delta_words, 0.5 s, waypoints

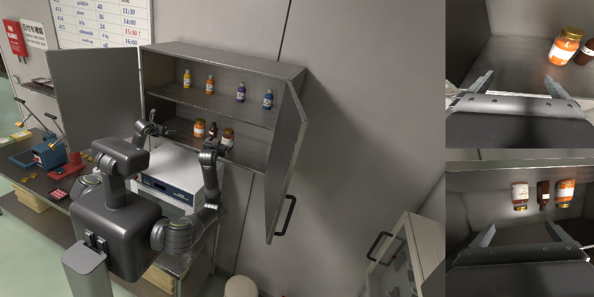R 55 620 1116, 29 12 95, -96 0 29, 110. L -257 676 1302, 41 42 81, 89 0 -45, 110. Camera 2194, 5 51 86, 99 -10 0

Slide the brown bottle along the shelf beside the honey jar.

done
